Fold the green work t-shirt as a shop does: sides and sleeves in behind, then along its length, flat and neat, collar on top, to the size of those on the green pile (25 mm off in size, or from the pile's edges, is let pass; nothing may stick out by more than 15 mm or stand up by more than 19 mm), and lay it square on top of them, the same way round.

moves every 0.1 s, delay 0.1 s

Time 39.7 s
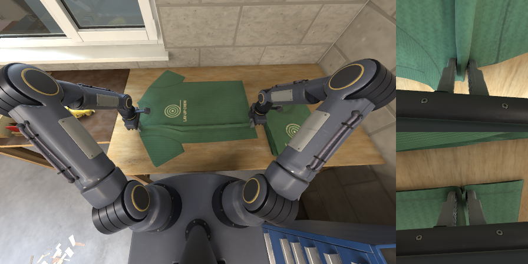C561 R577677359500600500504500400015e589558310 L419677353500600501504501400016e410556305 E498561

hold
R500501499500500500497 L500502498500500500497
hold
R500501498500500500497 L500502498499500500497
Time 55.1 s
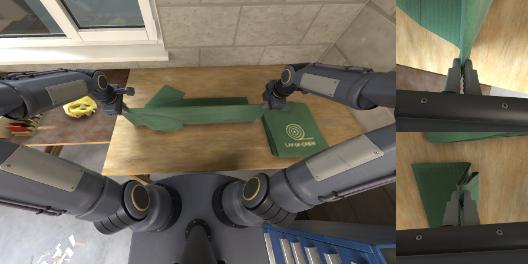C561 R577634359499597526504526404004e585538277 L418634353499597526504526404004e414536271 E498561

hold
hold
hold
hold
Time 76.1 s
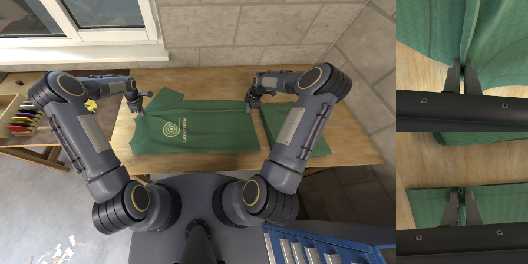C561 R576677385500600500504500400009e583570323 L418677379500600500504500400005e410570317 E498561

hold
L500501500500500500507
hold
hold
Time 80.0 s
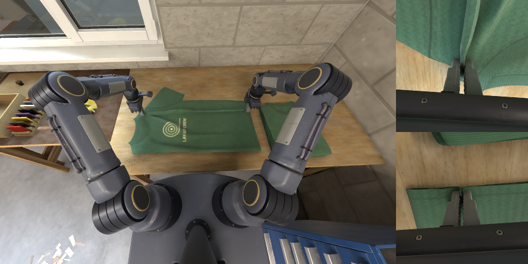C561 R576677385500600500504500400004e582570323 L418677380500600500504500400005e410571317 E498561

hold
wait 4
R500497497499500500500 L500497498
R500492496 L500492497
R501488495499500500500 L500488496499500500500
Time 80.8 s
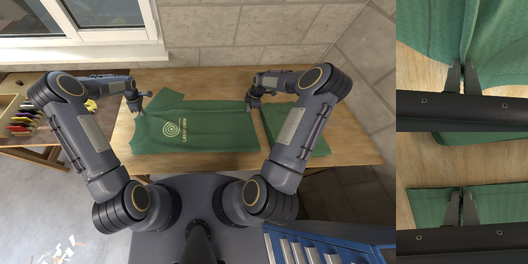C561 R576676384500600499504499400004e583569323 L417676379500600500504500400004e410570317 E498561

R501486495499500500500 L500486494498500500500
R500486494498500500500 L500486493498500500500
R500485493498500500500 L500485493498500500500
R501485491498500500500 L500484491498500500500
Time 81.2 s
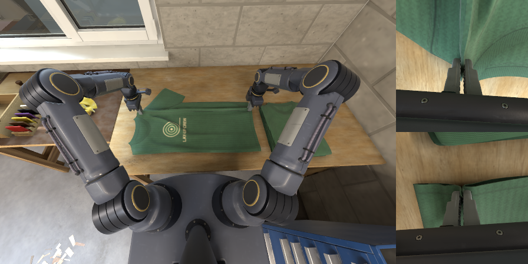C561 R576670382500600497504497400004e583566320 L417670377500600497504497400004e410567315 E498561

R501484489498500500500 L500484489498500500500
R501484487498500500500 L500484487498500500500
R501483486498500500500 L500484486498500500500
R501484484497500500500 L500483485498500500500
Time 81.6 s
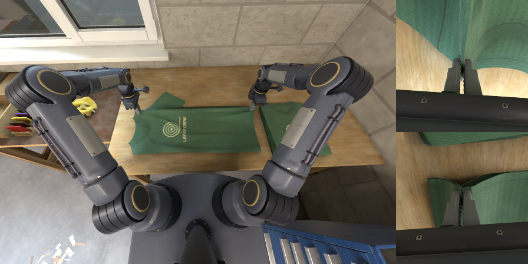C561 R576664378500600494504495400004e583561317 L418664372500600494504494400004e411562311 E498561

R502483483 L500483483498500500500
R502483482498500499500 L500483481497500500500
R501483481497500499500 L500483481497500500500
R501483480497500500500 L501483481498500500500
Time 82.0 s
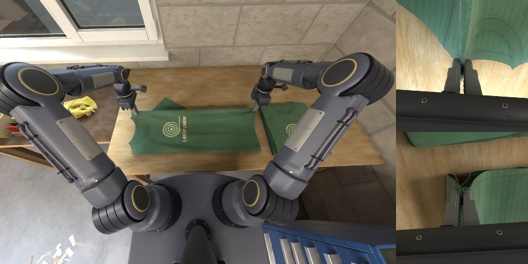C561 R577656370501600491504491400004e583555311 L418656365500600491504491401004e410556305 E498561

R501483481498500500500 L501483481498500500500
R501482479498500500500 L500482479498500500500
R501483479498500500500 L500483479498500500500
R502483479498500500500 L501483478498500500500
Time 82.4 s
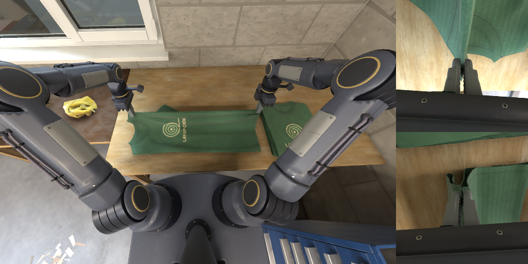C561 R577650363501599488504488401004e583549304 L418650358500599488504488401004e411550298 E498561

R502483478498500500500 L501483478498500500500
R501483478498500500500 L501483478498500500500
R501483478497500500500 L500484478497500499500
R501483479 L500484479
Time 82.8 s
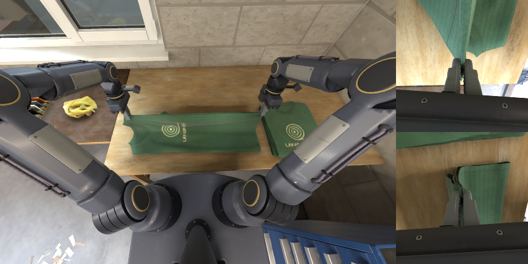C561 R578642353500599485504485401004e583544295 L418642347500599485504485401004e411544290 E498561

R501484479498500500500 L501484479498500500500
R501484478498500500500 L501483478498500500500
R501484479498500500500 L501483479498500500500
R501484480498500500500 L500484480498500500500
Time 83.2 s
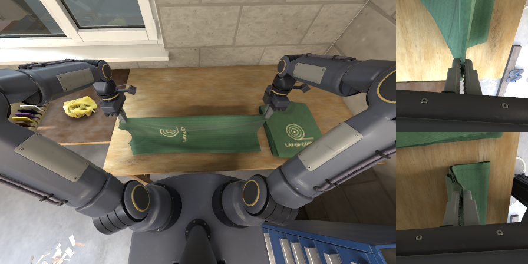C561 R578636345500598483504483402004e583539287 L419636340501598483504483402004e412540281 E498561

R501484480498500500500 L501484480498501500500
R501485481498500499500 L501485481498500500500
R501485481498500499500 L501485481498500500500
R501485483498500500500 L500485483498500500500
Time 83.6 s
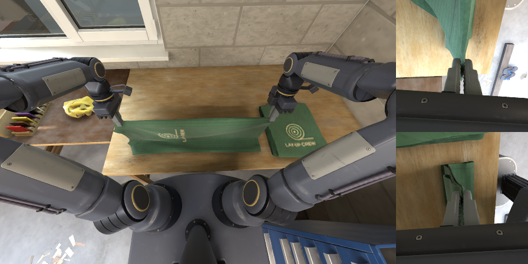C561 R578628336501598480504480402004e582536278 L419628330501598480504480402004e414537273 E498561

R501486483498500500500 L500486484498500500500
R501487484498500500500 L501486484498500500500
R501487485498500500500 L501487485498500500500
R501487486 L501488486
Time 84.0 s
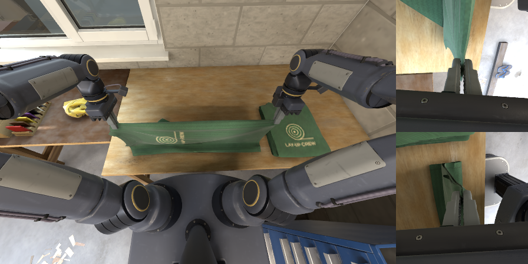C561 R579622329501597477504477403004e580534271 L419622324501597477504477403004e416534266 E498561

R500488487499500500500 L500489487499500500500
R500489488498500500500 L500489488499500500500
R501490489 L500490489498500500500
R501492490 L500491490
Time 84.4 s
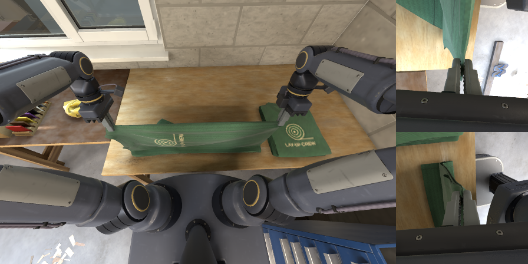C561 R579618324501597476504476403004e579533266 L419618319501597476504476403004e417533260 E498561

R501493491499500500500 L500492492
R500495495 L500495495
hold
L500500499
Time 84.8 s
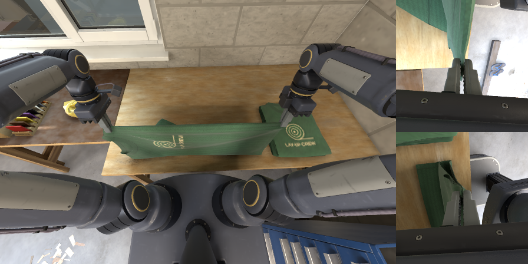C561 R579615322501597474504474403004e579532263 L419615316501597475504475403004e418533257 E498561

hold
hold
hold
hold
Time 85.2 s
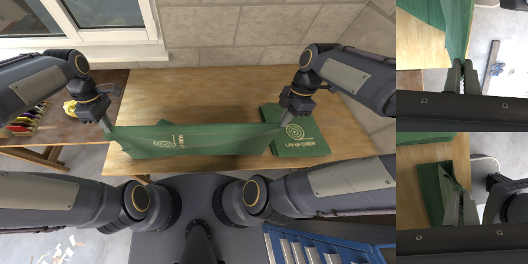C561 R579615322501597474504474403004e579532263 L419615316501597475504475403004e418533257 E498561

hold
hold
hold
hold
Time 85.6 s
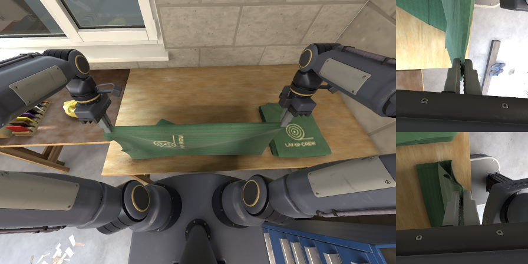C561 R579615322501597474504474403004e579532263 L419615316501597475504475403004e418533257 E498561

hold
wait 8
R501497498 L500497499
R501495498 L500495498
R500493498 L500493498
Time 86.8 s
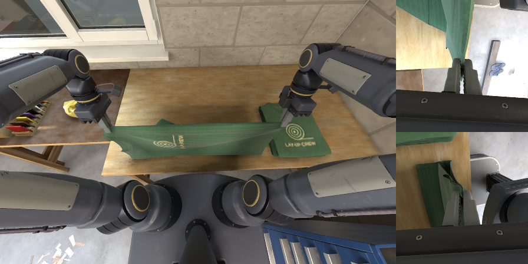C561 R579615322501597474504474403004e579532262 L419615316501597475504475403004e418533257 E498561

R500492498 L500492498
R500491499 L500491499
R500491499 L500491499
R500492499 L500492499
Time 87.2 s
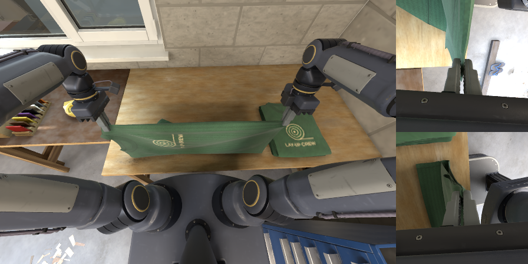C561 R579612321501597474504474403004e578532261 L419612316501597475504475403004e419532256 E498561

R500495499 L499494499
R500497499
hold
hold
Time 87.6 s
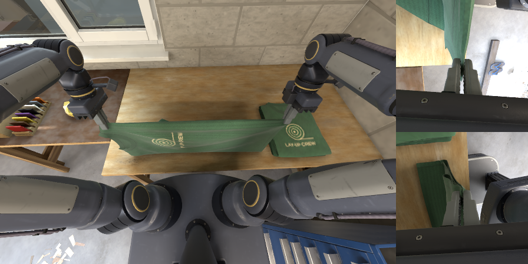C561 R579610321501597474504474403004e578532261 L419609316501597475504475403004e419532255 E498561

hold
hold
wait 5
R500503499 L500503499
R500508499 L500507499
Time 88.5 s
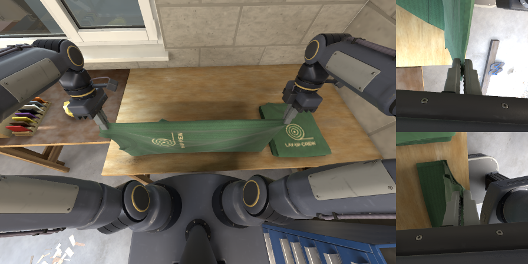C561 R579609321501597474504474403004e578532261 L419610316501597475504475403004e419532255 E498561

R501511499 L500510499
R501511500 L500512500
R500512501 L500513501
R500513503 L500513503
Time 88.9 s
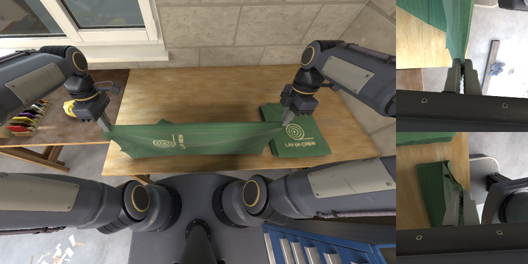C561 R579614321501597474504474403004e579532262 L419614316501597475504475403004e418532257 E498561

R500512506 L500512506
R500511509 L499511509499500500500
R500509513 L499509512
R499507515499500499500 L499507515
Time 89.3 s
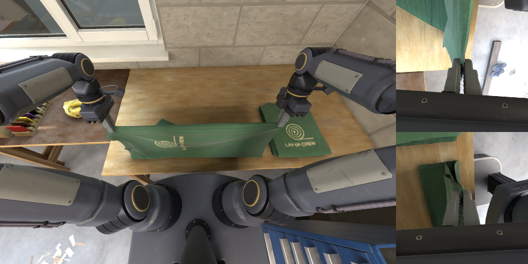C561 R579620324501597474504474403004e580533267 L419620319501597474504474404004e417533262 E498561

R499507515 L499506515499500500500
R499507515499500500500 L499507515
R500507513499500500500 L499508513499500500500
R500509511499500500500 L500509511
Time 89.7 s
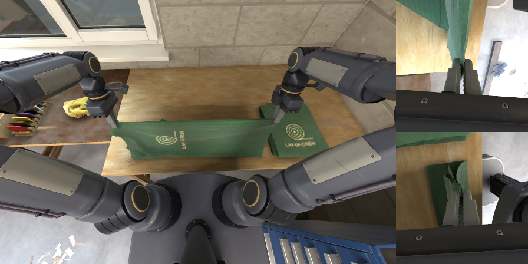C561 R579623330501596473504473404004e581535276 L419623325501596472504472404004e415536270 E498561

R500510511 L500510510
R500510510 L499510510500500500500
R499510508500500500500 L499510509499500500500
R499509507499500500500 L499509507
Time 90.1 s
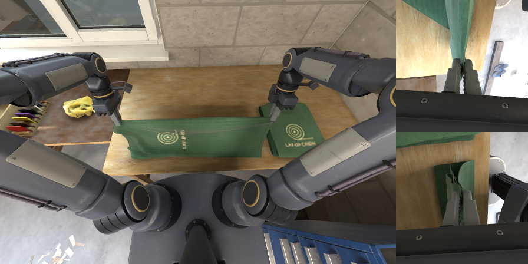C561 R578628337501596472504472404004e582537282 L419628331501596472504472404004e414538277 E498561

R500508506 L500508506
R500507504 L500507504
R500504502 L500504502
hold
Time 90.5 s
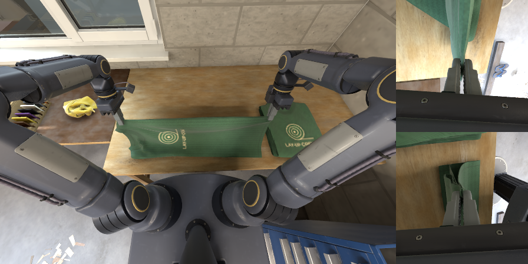C561 R578631339501596471504471404004e582539287 L419631334501596471504471404004e413540281 E498561

hold
hold
hold
hold
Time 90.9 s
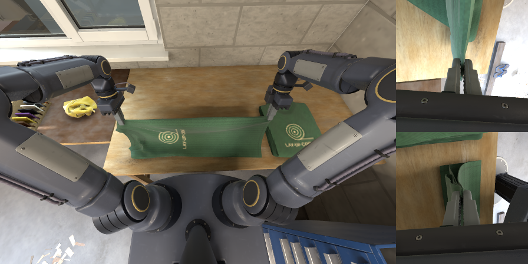C561 R578632340501596471504471404004e582539287 L419632334501596471504471404004e413540282 E498561

hold
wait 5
R500503502 L499503502499500500500
R500507505499500500500 L499507505
R500510508498500500500 L499509508499500500500
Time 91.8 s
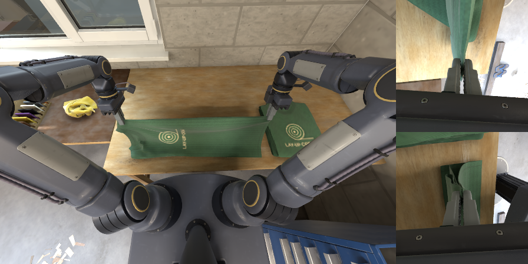C561 R578632340501596471504471404004e582540288 L419632335501596471504471405004e413540283 E498561

R500510508 L500510509499500500500
R500511509499500499500 L500511509498500500500
R500512510498500499500 L499512510
R499513511498500500500 L499513511498500500500
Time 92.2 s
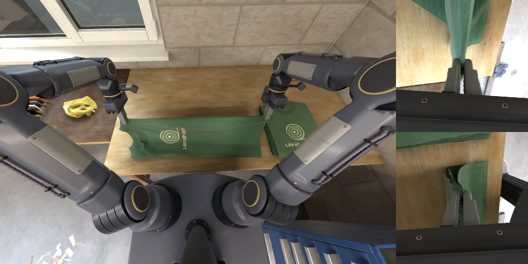C561 R578637344501595469504469405004e583543294 L419637339501595468504468405004e412544289 E498561

R499514511498500500500 L499514512
R500515512 L499514513498500500500
R500515513498500500500 L499515513
R500515513498500500500 L500515513498500500500
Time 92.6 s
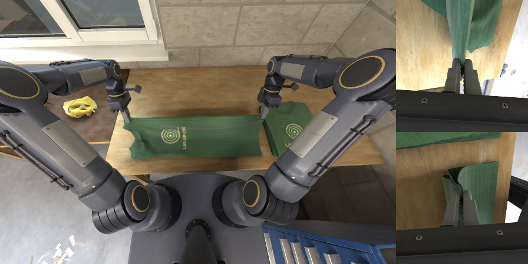C561 R578644350501594466504465406004e583548302 L418644345502594465504465406004e411549297 E498561

R499515514498500500500 L500515514498500500500
R499515514498500500500 L499516514498500500500
R499516514498500500500 L499516515498500500500
R499516515498500499500 L499516515498500500500
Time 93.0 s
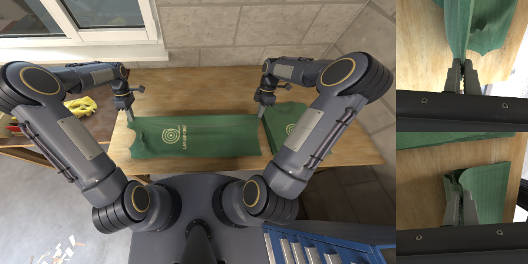C561 R577652357501593462504462408004e582555311 L418652352502593462504462408004e411556306 E498561

R500516515 L500515515498501500500
R500515514499500500500 L499515515
R500515514499500500500 L499515514499500500500
R499515514499500500500 L499515514
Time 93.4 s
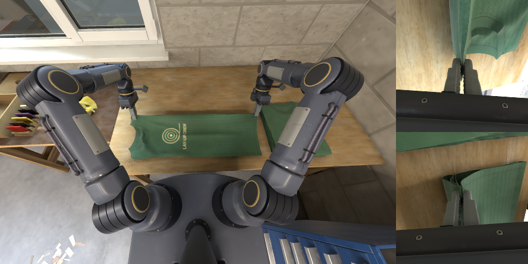C561 R577659364501592460503460409004e581563319 L418659359502591460503460409004e412564314 E498561

R499514514 L499515514
R500513513 L499514513
R500513512499500500500 L499513512499500501500
R499513512 L500513512
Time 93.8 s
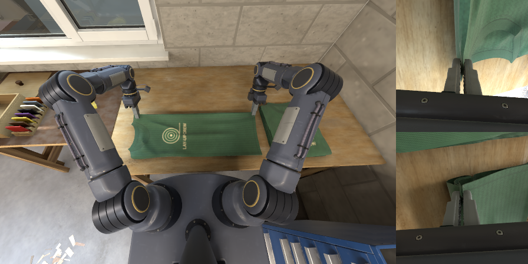C561 R577665370501591459503459409004e580571325 L417665365502591459503459409004e413572320 E498561

R499512511 L500512512
R500510510 L499510510
R500509509 L499509509
R500508508 L500508508
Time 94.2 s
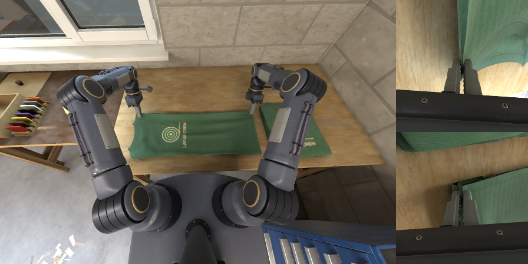C561 R577671375501591458503458409004e578579330 L417671370501591458504458409004e416580325 E498561

R500507507 L500507507
R500504503 L500504504
R500501500
hold
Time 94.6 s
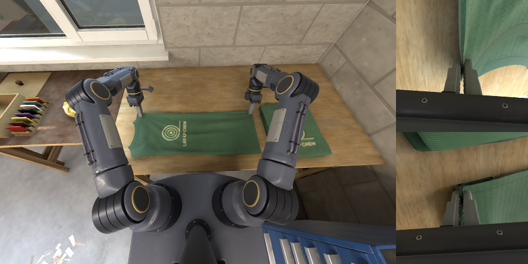C561 R577673378501591458503458409004e577584332 L417673373501591458504458409004e417585327 E498561

hold
hold
hold
R500499499500500500522 L500499499500500499521
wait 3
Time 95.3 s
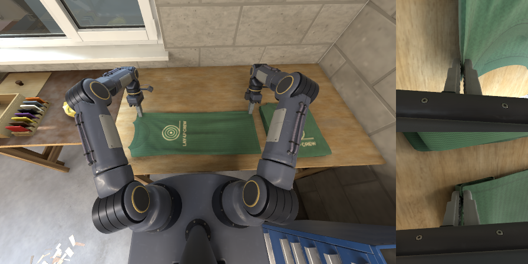C561 R577673378501591458503458409004e577584332 L417673373502591458503458409004e417585327 E498561

hold
hold
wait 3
R500498500 L500498499
R500496500 L500496500
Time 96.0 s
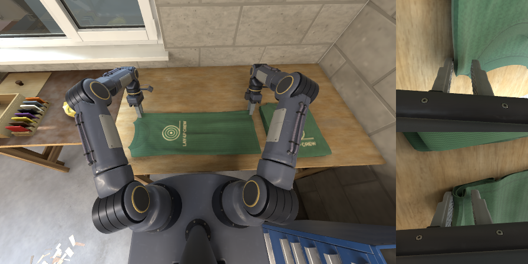C561 R577673378501591458503458409026e577584332 L417673373502591458503458409025e417585327 E498561

R499492502 L500492502
R499489504 L500489504
R500485506 L500485506
R500482507 L500482507
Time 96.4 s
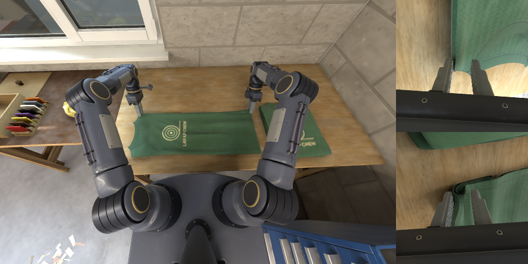C561 R577670379501591458503458409026e576583333 L417670374502591458503458409025e417584327 E498561

R500481507 L500481507
R499483506 L499483507
R499488504 L499489504
L500496500
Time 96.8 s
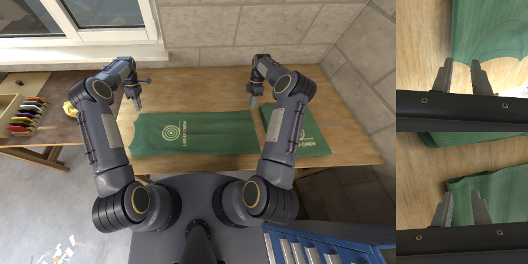C561 R577663383501591458503458409026e574583333 L417663378502591458503458409025e419584328 E498561

hold
hold
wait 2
E493499
E471494
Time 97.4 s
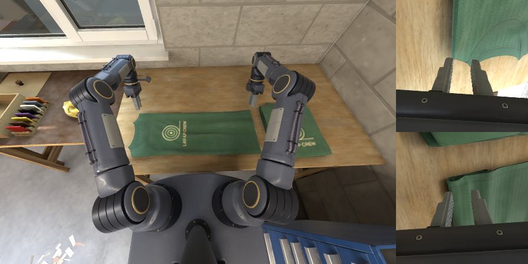C561 R576662383501591458503458409026e574583333 L417662378502591458503458409025e419584328 E497561

E439488
E406481
E378475
E362472
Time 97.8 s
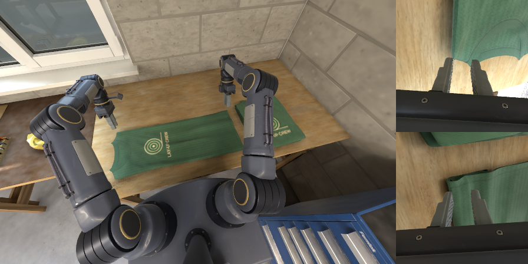C559 R544663395510591459522458412026e552584346 L389663357511591459522458412025e401585309 E486559

E359471
E371474
E394479
E427486
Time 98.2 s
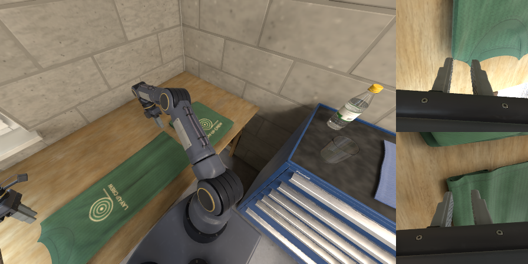C551 R436665387533591474571458444026e472586352 L336665262533591474571458444025e376587231 E448551

hold
hold
hold
hold
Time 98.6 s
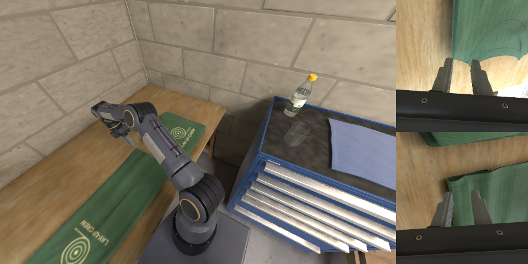C549 R408666371537591480581458458026e450587345 L333666230537591481581458458025e378588207 E437549

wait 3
E508501
E529505
E561512
E594519
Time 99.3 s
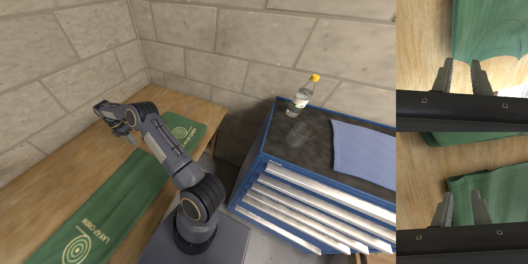C549 R410666373537591480580458457026e452587345 L333666233537591481580458457025e378588209 E438549

E622525
E638528
E641528
E629526
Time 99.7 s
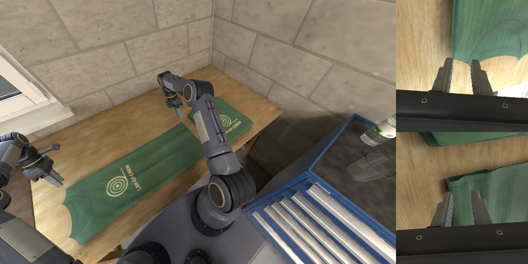C555 R487664400523591465550458425026e511585356 L353664312524591465551458425025e382586270 E466555

E606521
E573515
hold
hold
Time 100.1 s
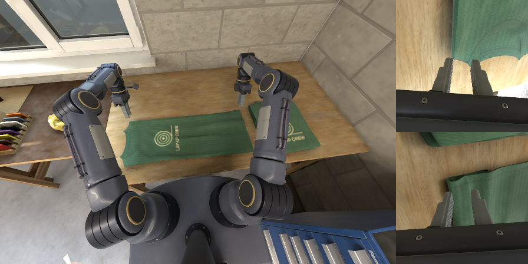C560 R568662387504591458508458410026e568583337 L409662373504591458509458410025e414584323 E494560

hold
hold
hold
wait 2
R495498498501496501540 L507498495500496501540
